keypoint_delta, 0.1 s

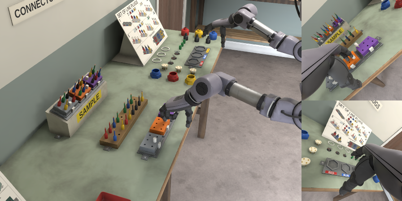R 320 644 1502, -19 97 13, -74 -23 63, 96, tips 15 -12 123, 26 105 124, 5 106 125, -16 106 122, -40 102 103. L 97 728 939, -2 100 1, 87 2 -50, 77, tips 15 -2 124, 25 -95 125, 5 -92 125, -11 -40 66, -27 -37 60. Base. Camera 786, 0 56 83, 100 0 0

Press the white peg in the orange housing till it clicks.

R501500500 L505517495501498500508502495t500500500i500504501m500500500r500500500l500500499 B500500500
